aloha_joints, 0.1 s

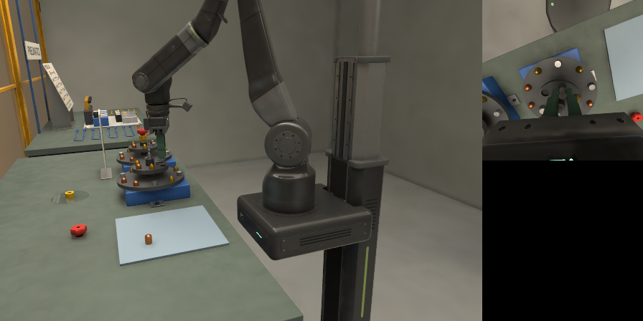R joints 32 25 102 0 53 -17, 358 -266 134, 0 0 -100, 25 97 0, 15. Torso joints 480. Base. Camera 503 847 417, -33 -90 -27, -94 34 -2
[0.563, 0.429, 1.780, -0.004, 0.929, -0.304, 0.13, 0.480, 0.000, 0.000, 0.000]

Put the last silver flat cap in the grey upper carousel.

[0.565, 0.452, 1.792, -0.004, 0.896, -0.305, 0.07, 0.480, 0.000, 0.000, 0.000]
